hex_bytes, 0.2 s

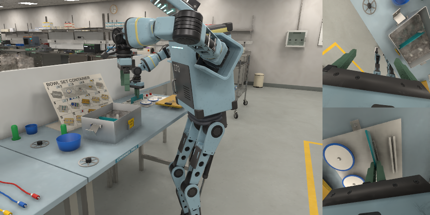R -192 462 1875, 0 100 0, -88 0 47, 5. L -158 206 1038, 0 100 0, -29 0 96, 110. Base. Camera 510, 0 28 96, 100 -1 0

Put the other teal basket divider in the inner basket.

800800800800800800FFF800800800800800800000800800800
